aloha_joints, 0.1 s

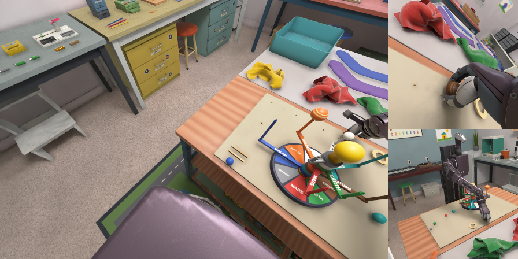R joints 90 31 -121 55 73 -41 62, 680 -266 25, 0 0 -100, 94 -34 0, 27, tips 13 19 104, 20 57 105, 5 59 105, -8 34 53, -18 33 48. Torso joints 563. Base. Camera 107 39 514, 43 32 -85, 59 -80 0
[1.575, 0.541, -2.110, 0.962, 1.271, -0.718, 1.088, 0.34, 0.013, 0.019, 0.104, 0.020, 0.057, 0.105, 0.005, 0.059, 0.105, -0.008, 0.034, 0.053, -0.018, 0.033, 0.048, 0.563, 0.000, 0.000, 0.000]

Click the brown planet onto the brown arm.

[1.606, 0.547, -2.140, 0.989, 1.286, -0.720, 1.100, 0.15, 0.013, 0.025, 0.103, 0.020, 0.052, 0.104, 0.005, 0.053, 0.103, -0.008, 0.034, 0.051, -0.017, 0.034, 0.047, 0.564, 0.000, 0.000, 0.000]
